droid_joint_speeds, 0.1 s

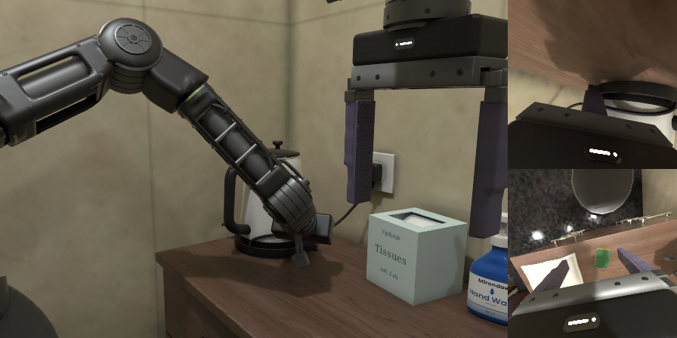R joints -86 15 -83 106 -5 74 5, 434 -199 1067, 0 0 -100, 0 100 0, 110. L joints 2 55 11 94 -117 57 127, 710 235 843, 66 48 -57, -59 81 0, 0. Torso joints 535. Camera 132 -410 1155, 54 82 -17, 83 -55 0

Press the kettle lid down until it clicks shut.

[0.00, 0.00, 0.00, 0.00, 0.00, 0.00, 0.00, 0.00, 0.04, -0.05, -0.02, 0.06, -0.04, -0.03, 0.03, 1.00, 0.000]
